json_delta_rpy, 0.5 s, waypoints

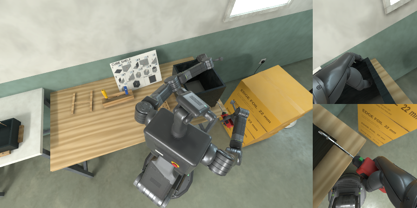R 469 -179 810, -46 48 -74, 67 -36 -65, 0, tips 19 38 119, 20 51 121, 6 31 98, -10 35 107, -24 47 99. L 755 191 1024, 35 4 -94, -63 -72 -27, 48, tips 15 -16 124, 21 -79 125, 4 -78 126, -12 -78 122, -27 -81 109. Base. Camera -278 -88 2033, 41 31 -86, 58 -81 -2

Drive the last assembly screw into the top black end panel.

{"right": {"position": {"x": 4.2, "y": 7.9, "z": 2.0}, "rotation": {"roll": 0.0, "pitch": 0.6, "yaw": 1.1}, "thumb": {"thumb_x": 1.0, "thumb_y": 31.6, "thumb_z": -14.5}, "index": {"index_x": -0.9, "index_y": -16.7, "index_z": -7.8}, "middle": {"middle_x": 0.8, "middle_y": -8.0, "middle_z": -15.0}, "ring": {"ring_x": 0.0, "ring_y": -2.5, "ring_z": -2.2}, "little": {"little_x": 4.9, "little_y": -9.6, "little_z": -5.8}}, "left": {"position": {"x": -3.0, "y": -9.5, "z": -2.0}, "rotation": {"roll": -0.1, "pitch": -0.2, "yaw": -0.7}, "grip": 0.34, "thumb": {"thumb_x": -0.5, "thumb_y": -0.6, "thumb_z": 0.2}, "index": {"index_x": -0.4, "index_y": 19.2, "index_z": -3.1}, "middle": {"middle_x": -1.0, "middle_y": 2.0, "middle_z": -1.0}, "ring": {"ring_x": 0.0, "ring_y": 0.1, "ring_z": 0.0}, "little": {"little_x": 0.1, "little_y": 2.2, "little_z": 0.9}}, "base": {"forward": -0.6, "left": 0.5, "turn_left": 0.0}}
